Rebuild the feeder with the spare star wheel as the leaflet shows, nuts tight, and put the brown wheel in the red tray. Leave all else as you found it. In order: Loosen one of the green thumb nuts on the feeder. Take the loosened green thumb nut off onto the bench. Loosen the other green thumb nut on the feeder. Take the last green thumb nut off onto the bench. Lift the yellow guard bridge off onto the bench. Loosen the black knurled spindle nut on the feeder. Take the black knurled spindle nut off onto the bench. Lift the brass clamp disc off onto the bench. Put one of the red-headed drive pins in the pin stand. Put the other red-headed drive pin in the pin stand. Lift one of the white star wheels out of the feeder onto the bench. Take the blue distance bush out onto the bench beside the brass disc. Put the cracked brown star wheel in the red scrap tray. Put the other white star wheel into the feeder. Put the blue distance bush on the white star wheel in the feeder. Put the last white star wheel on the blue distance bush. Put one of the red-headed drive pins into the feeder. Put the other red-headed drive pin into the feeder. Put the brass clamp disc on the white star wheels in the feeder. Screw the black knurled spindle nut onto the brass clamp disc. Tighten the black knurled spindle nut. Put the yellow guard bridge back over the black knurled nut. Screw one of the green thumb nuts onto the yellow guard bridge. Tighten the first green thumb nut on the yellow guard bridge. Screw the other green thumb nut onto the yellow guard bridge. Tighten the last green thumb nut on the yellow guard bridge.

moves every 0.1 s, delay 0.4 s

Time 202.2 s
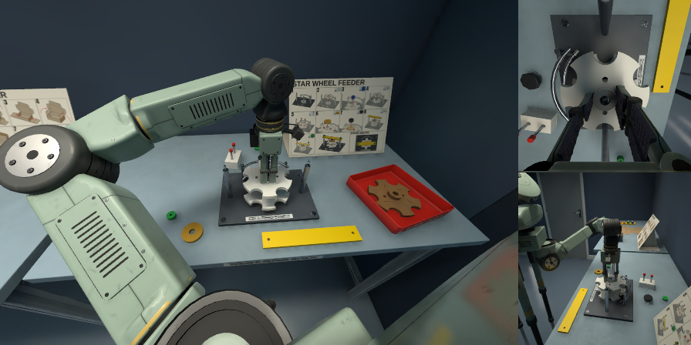C544 R508589344500600500507500400036e431544301 E475543

hold
R500500500500500500510
R500500500500500500508
hold
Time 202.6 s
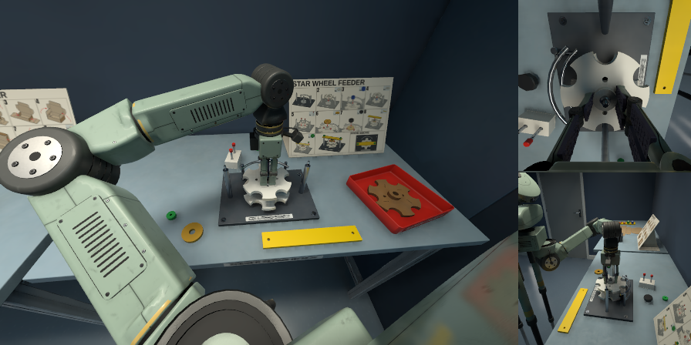C544 R508591345500600500507500400036e431545301 E475543

hold
R500499500
R500492500
R500484500
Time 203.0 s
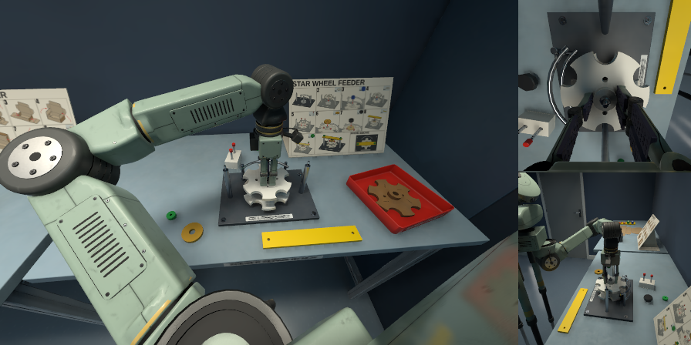C544 R508591345500600500507500400041e431545301 E475543

R500479500
R498478503500497500500
R492480512500489500500
R485483523500479500500
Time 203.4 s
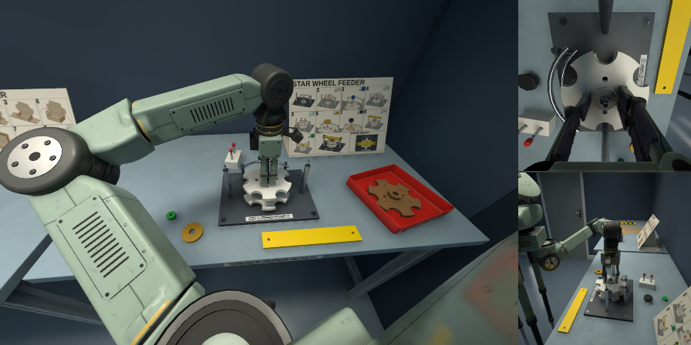C544 R508590344500600500507500400044e431545300 E475543

R477492536500470500500
R471500546500464500500e503502506
R467505551500461500500e504510513
R466507553501460500500e507508514
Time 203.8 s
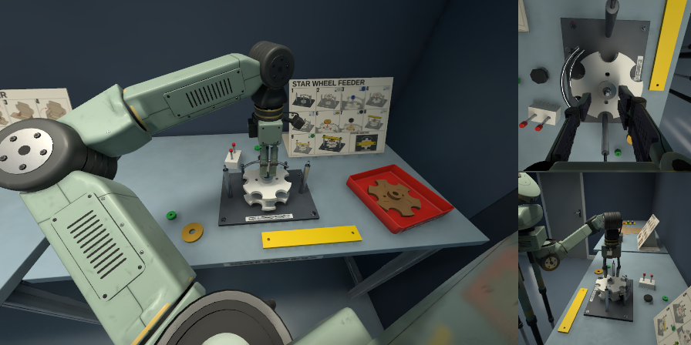C544 R507581347500600500514500401044e433540300 E475543

R466508553501460501500
R467507552501460501500
R469510549501462501500
R475514540501468500500
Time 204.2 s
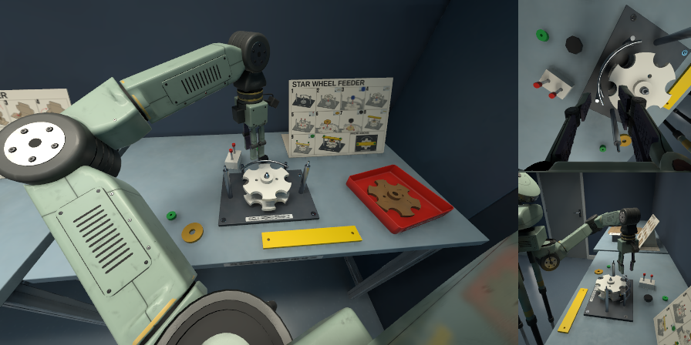C544 R495580365501600499560499420044e435541302 E475543

R484518525501478501500
R492519513502487501500
R499513504
R500504501501499500500
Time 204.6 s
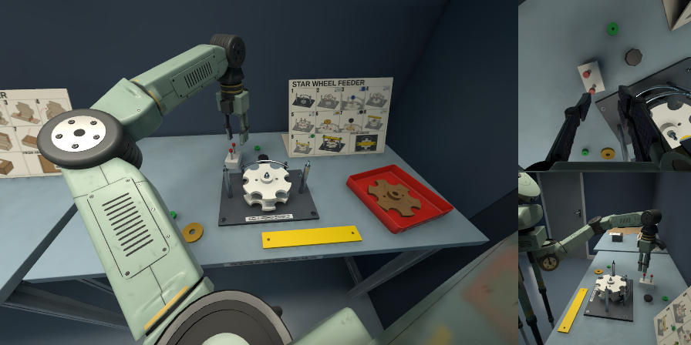C544 R482583386501600499594499466044e441542309 E475543

hold
hold
hold
hold
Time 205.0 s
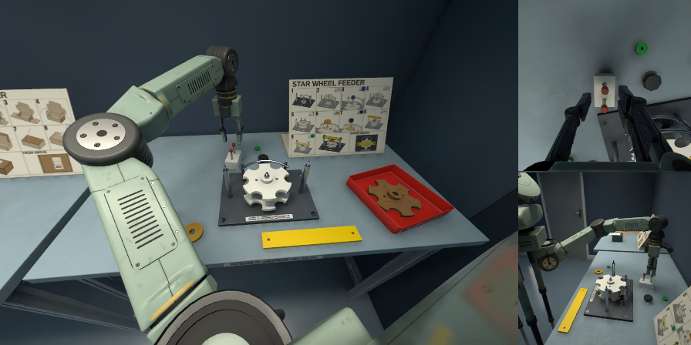C544 R477590393501600500599499487044e442545312 E475543

hold
R501508500500500501479
R501515499
R500515499
R499509500
R500505500
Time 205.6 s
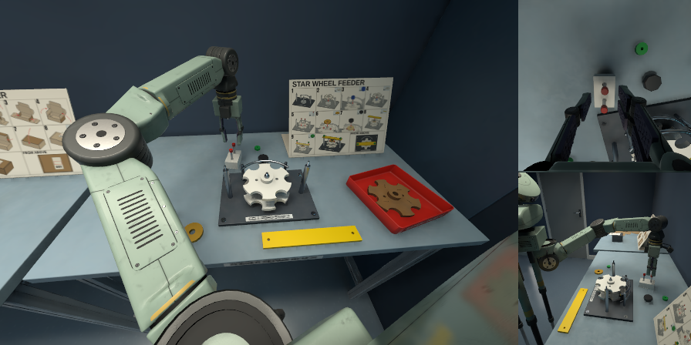C544 R477590393500600500599500487044e442545312 E475543

hold
hold
hold
R500499500500500500477
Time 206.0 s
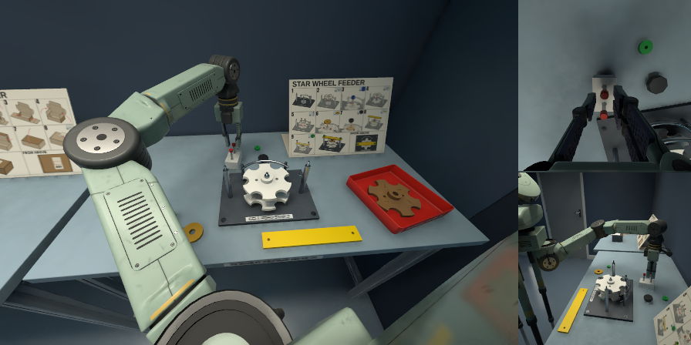C544 R478595393500600500599500487024e441547312 E475543

hold
R500500500
hold
hold
hold
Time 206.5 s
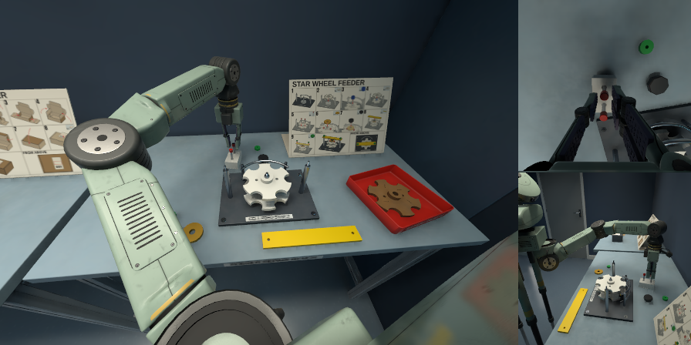C544 R478595393500600500599500487023e441547312 E475543

hold
hold
R500495500
R500486500
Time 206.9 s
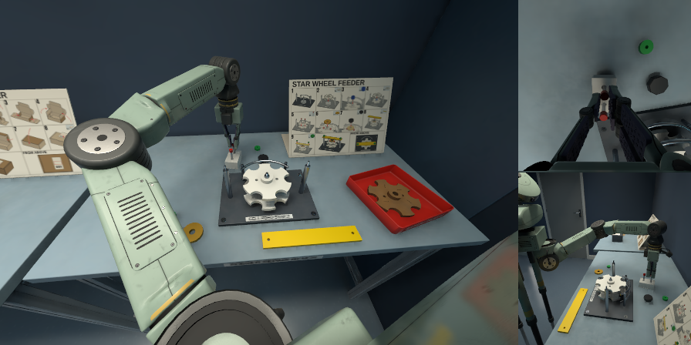C544 R478595393500600500599500487013e441547312 E475543

R500477500500501499500
R501473500500503499500
R501468499500511500500
R502461496500526501500
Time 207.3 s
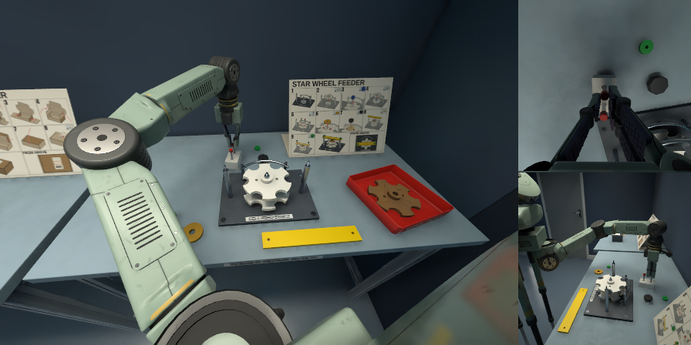C544 R478595393500600500599500487013e441547312 E475543

R507462485500537501500
R514472469500542500500
R520484455499546500500
R524489444499552500500
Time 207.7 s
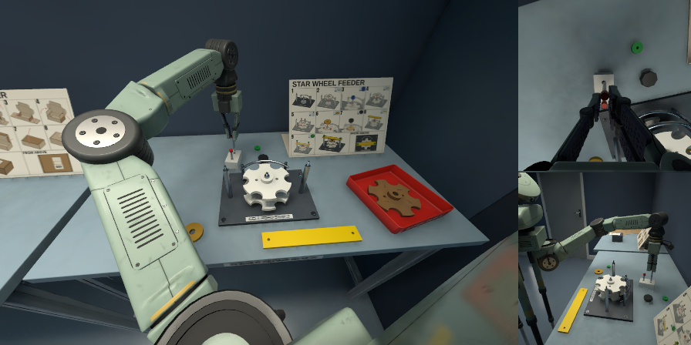C544 R478584393501600500598499480013e443543312 E475543

R527492438499556500500
R527493438499556500500
R526496442498553500500
R524500446498549500500
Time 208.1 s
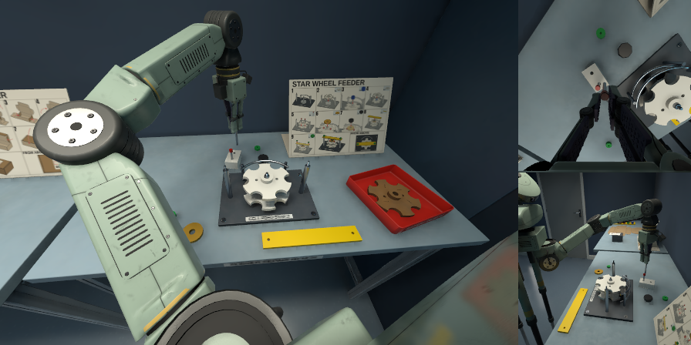C544 R483571381500600501570501428013e441538306 E475543

R518507460498537500500
R510515477498524499500e493506496
R505516490498513499500e495500493
Re498497495
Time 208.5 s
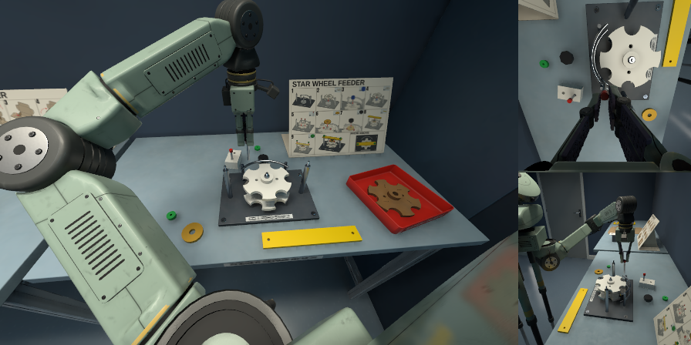C544 R494568356499600502496502400013e432541299 E475543

hold
R500500500500500500500
hold
hold
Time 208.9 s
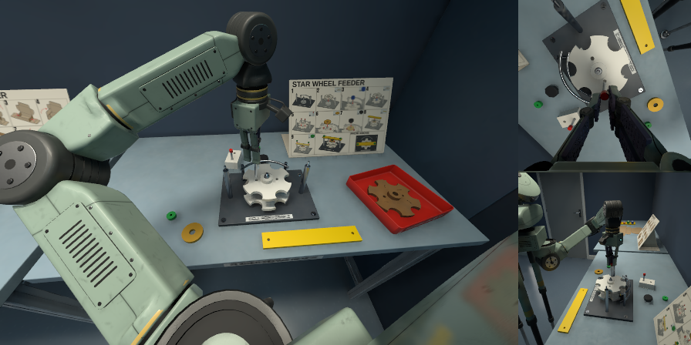C544 R499573344500600500458500409013e429544297 E475543

hold
hold
R500501501
R500503501
